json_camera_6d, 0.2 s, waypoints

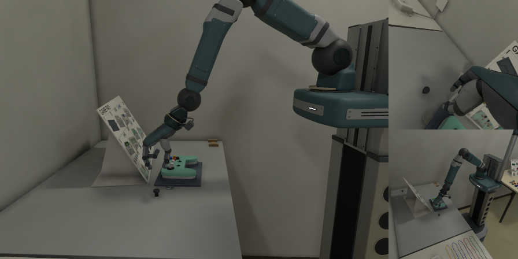R -121 115 882, 3 96 26, -99 6 -9, 18, tips 15 24 124, 15 70 126, 6 44 75. Base. Camera 1178, -1 -97 -23
{"arm": {"position": [-0.121, 0.115, 0.882], "rotation": [0.103, 0.257, -0.961, -0.994, 0.057, -0.091], "gripper": 0.018, "thumb": [0.015, 0.024, 0.124], "index": [0.015, 0.070, 0.126], "middle": [0.006, 0.044, 0.075]}, "base": [0.000, 0.000, 0.000]}

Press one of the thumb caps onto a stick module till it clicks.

{"arm": {"position": [-0.125, 0.136, 0.849], "rotation": [0.128, 0.231, -0.965, -0.992, 0.041, -0.122], "gripper": 0.018, "thumb": [0.015, 0.023, 0.125], "index": [0.015, 0.069, 0.126], "middle": [0.006, 0.043, 0.074]}, "base": [0.000, 0.000, 0.000]}
